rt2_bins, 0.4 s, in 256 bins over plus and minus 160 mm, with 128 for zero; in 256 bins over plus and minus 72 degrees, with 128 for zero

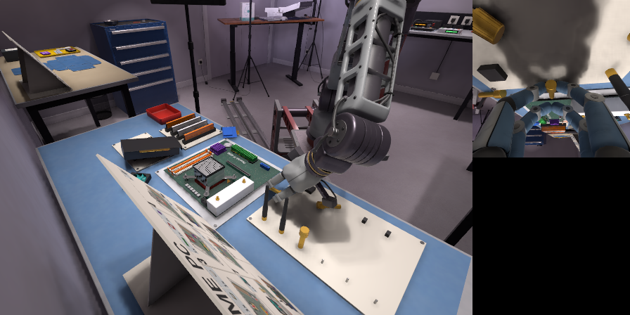R 718 -263 25, -43 -35 -83, 64 -77 0, 12, tips 18 -14 146, 18 14 147, -18 7 144, -18 -6 144. Base. Camera 1159 -365 439, -81 -1 -59, -1 100 -1

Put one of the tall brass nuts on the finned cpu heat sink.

0 127 125 139 131 131 133 255 128 125 129 128 132 130 128 132 130 128 123 130 128 128 128
